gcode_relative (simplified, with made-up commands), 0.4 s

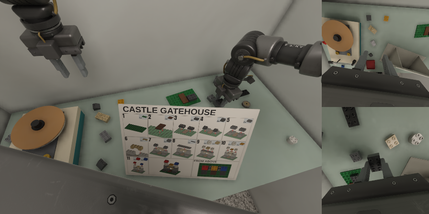R 589 -159 68, 0 0 -100, -82 -58 0, 30. L 379 330 335, 0 0 -100, 30 -95 0, 42. Base. Camera 120 16 626, 56 13 -82, 23 -97 0

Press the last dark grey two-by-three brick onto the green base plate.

T1 G91 G1 X-4.0 Y94.7 Z0.7 A0.0 B0.0 C0.0 S0.0
